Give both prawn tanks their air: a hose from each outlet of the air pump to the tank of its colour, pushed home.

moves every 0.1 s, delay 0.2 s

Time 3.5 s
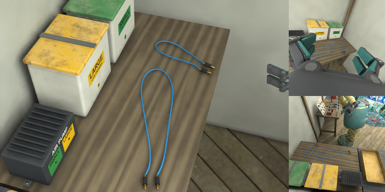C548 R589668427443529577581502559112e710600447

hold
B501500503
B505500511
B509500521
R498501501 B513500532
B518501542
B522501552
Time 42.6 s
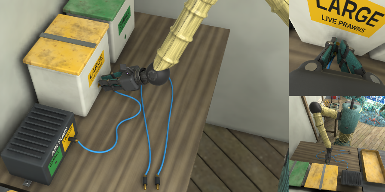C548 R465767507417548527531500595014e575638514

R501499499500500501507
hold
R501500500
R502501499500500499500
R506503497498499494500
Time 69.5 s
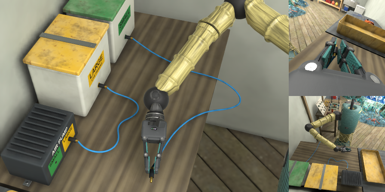C548 R507766414491537407401500510014e590705551

R489491499510516497500
R489492498510516496500
R489492498510516496500
R489492498510516496500
R489493499508517495500
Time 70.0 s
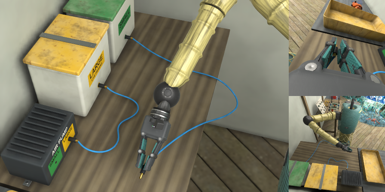C548 R501761413467552422408501539014e584673543

R488494499507517495500
R486495498505518497500
R485496498503518498500
R485498497501518499500e487472459
R485500497499519501500
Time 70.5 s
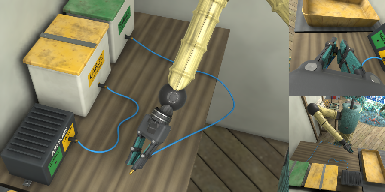C548 R495757413450565443425500566014e577640518

R484502497497518505500
R484505497496516508500
R484507498495515509500
R483508498495515510500e478530499
R482507498496516510500
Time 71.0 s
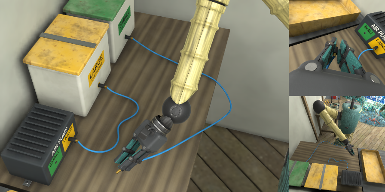C548 R486758412430560460450500587014e569635505

R481507498497516510500
R480508499497517509500
R480509499498517508500
R479508499499517508500
R478507500500518507500e475521471
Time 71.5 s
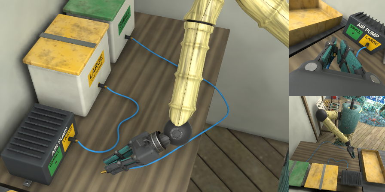C548 R476761412412544480478500597014e557649501

R478508500500519506500e475520468
R478508500500518505500e477521469
R478508500501517505500
R480508501501516504500
R485506500501513503500
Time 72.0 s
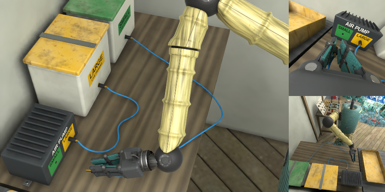C548 R464765412406532510510500599014e544660487

R491504499500508502500
R496501500500504501500
hold
R500500499
hold
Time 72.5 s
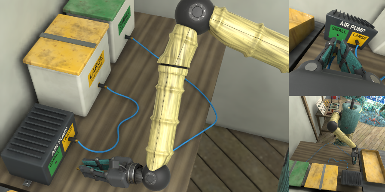C548 R457767413408527528530500596014e538668479

hold
hold
R491500503
R482500505
R474499508e500501501
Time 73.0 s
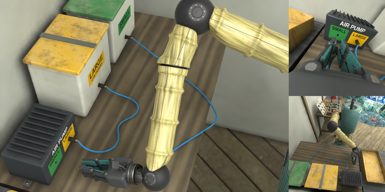C548 R457768413408527528530500596014e538668478

R472499508e499502498
R477499507500501500500
R485499505
R489499503
R491499502
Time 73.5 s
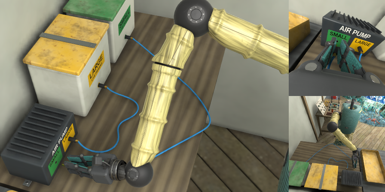C548 R444767416409527530531500595014e538669478

R492500503
R492500503
R492500502
R493500502
R495499501
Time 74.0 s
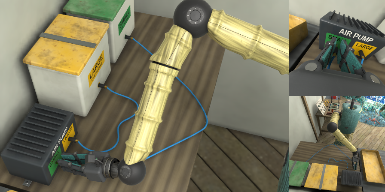C548 R439767418408527530531500595014e537671479

hold
hold
R493499501500499501500
R488499503
R485499503
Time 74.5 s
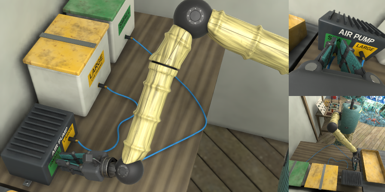C548 R438767419409528530531500595014e537671479

R486499503
R484500504
R481500505
Re498503497
hold
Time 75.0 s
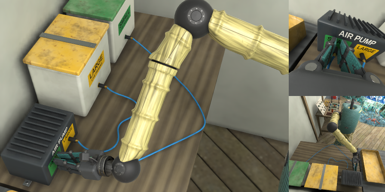C548 R436767419409530530531499595014e537671479

hold
hold
R487499503
R495499501
R502499498
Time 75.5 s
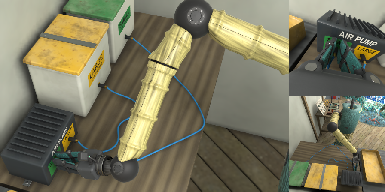C548 R435767420409530529531499595014e537671478

R504499498
hold
hold
R502499498500500500517
hold
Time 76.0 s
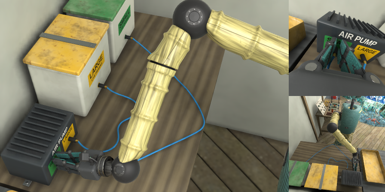C548 R435768420408528529530500595014e537671479

hold
R500500500
hold
hold
hold
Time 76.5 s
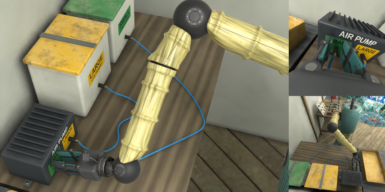C548 R436767419408528529530500595032e537671479

hold
R505492498499500499500
R511483496499500498500
R516476495499500496500
R520474493498500494529e512472505
R526474491497500491500e515467507
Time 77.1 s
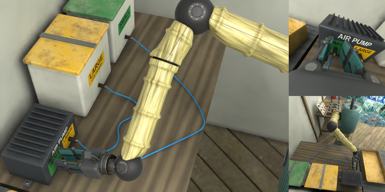C548 R439763418409530529530500595032e538668480

R533472489496500487500e519464510
R539469487495500484500
R542467486494501482500
R542468486494501482500
R538471487495500483500
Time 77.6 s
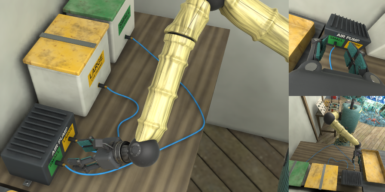C548 R456748413418551526530500595061e548651484

R529478490496500487500
R519485493497500491500
R509493497
R503498499
hold
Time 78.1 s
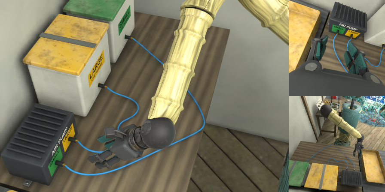C548 R472736407432570522531500595061e558638490

hold
hold
hold
hold
hold
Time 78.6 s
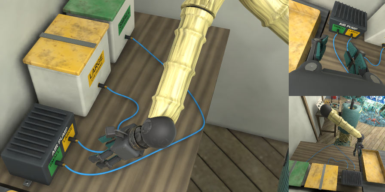C548 R472736407432570522531500595061e558637490

hold
hold
hold
hold
hold
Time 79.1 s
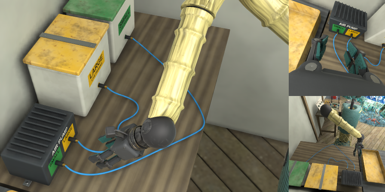C548 R472736407432570522531500595061e558637490

done
